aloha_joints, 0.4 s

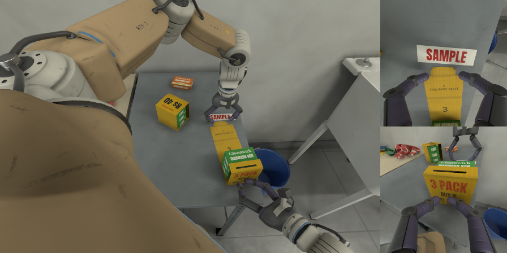R joints 26 9 -55 86 -40 -12 123, 318 133 843, 9 91 -41, 97 -17 -15, 13, tips 0 -16 146, 0 14 147. L joints 94 35 -126 73 -57 12 -77, 446 369 819, 0 0 -100, 89 -46 0, 57, tips 0 37 136, 0 -36 137. Torso joints 514. Base. Head 53 51. Camera 66 62 1377, 37 50 -78, 80 -60 0
[1.639, 0.616, -2.196, 1.281, -1.003, 0.203, -1.342, 0.45, 0.000, 0.037, 0.136, 0.000, -0.036, 0.137, 0.453, 0.151, -0.956, 1.493, -0.695, -0.214, 2.146, 0.11, 0.000, -0.016, 0.146, 0.000, 0.014, 0.147, 0.514, 0.000, 0.000, 0.000, 0.930, 0.896]

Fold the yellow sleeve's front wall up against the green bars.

[1.624, 0.609, -2.196, 1.268, -0.993, 0.201, -1.344, 0.45, 0.000, 0.037, 0.137, 0.000, -0.036, 0.137, 0.455, 0.151, -0.956, 1.493, -0.696, -0.214, 2.147, 0.13, 0.000, -0.015, 0.146, 0.000, 0.018, 0.148, 0.514, 0.000, 0.000, 0.000, 0.929, 0.896]
